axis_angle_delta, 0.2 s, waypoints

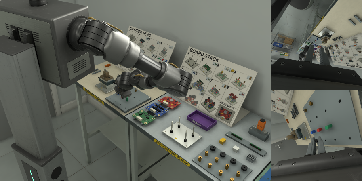R 410 -81 935, 40 54 -74, -32 -67 -67, 8. L 399 304 1106, 6 -71 -70, 100 8 0, 21. Base. Camera -597 -878 1774, 69 47 -54, 56 -83 -1

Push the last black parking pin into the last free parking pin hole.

right position: 1.3 2.1 0.0; rotation: 0.45 0.66 -0.60 23.2; gripper: 0.0
left position: 0.0 0.0 0.0
base: 0.0 0.0 0.0
